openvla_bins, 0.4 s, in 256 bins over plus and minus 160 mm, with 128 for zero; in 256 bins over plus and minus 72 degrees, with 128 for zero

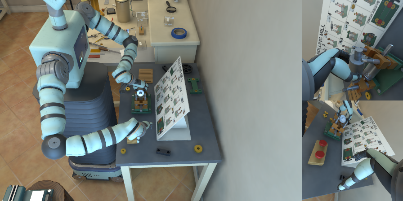R -34 164 1109, 0 66 75, 54 -63 55, 81, tips 13 -10 103, 18 88 105, 3 89 105. L -62 -63 1345, -2 35 94, -100 4 -3, 35, tips 12 -15 105, 19 -63 105, 3 -63 105. Base. Camera 1113, 0 -66 -75

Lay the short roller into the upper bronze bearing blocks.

128 128 128 128 128 128 255 128 128 128 128 128 128 128 128 128 129 128 128 135 127 128 63 128 128 128 128 128 128 128 128 128 128 128 128
